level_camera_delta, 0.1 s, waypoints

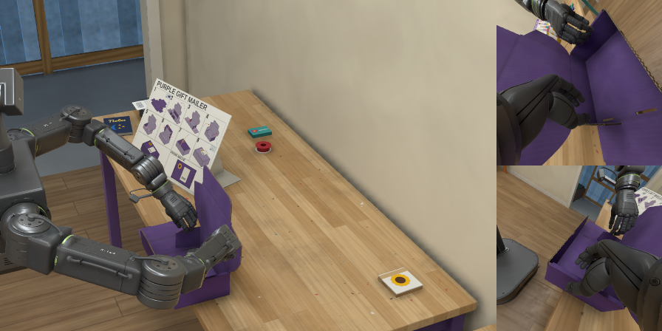R -155 1252 1564, -25 96 -11, -40 0 92, 36, tips 13 15 104, 18 65 105, 3 64 105, -10 66 102, -24 65 92. L -192 1239 1783, 21 96 20, -71 1 71, 21, tips 12 -22 104, 18 -56 105, 3 -56 105, -10 -56 102, -23 -58 92. Base. Camera 2118, 0 50 87, 100 0 0

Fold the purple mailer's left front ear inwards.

R500489510500500501503t500499500i500501500m500502500r500500500l501502500 L498489502498491503507t500503500i500497500m500497500r500497500l500496500 B500500500
